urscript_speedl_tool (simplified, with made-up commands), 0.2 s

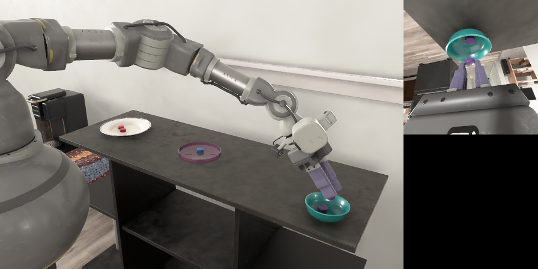R 293 425 691, 49 78 -39, 62 0 78, 22. Camera 1137, 0 38 92, 100 1 0

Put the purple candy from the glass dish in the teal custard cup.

speedl(in_tool([-0.001, 0.001, 0.007, 0.01, -0.02, 0.02]), a=5)
rq_move(222)
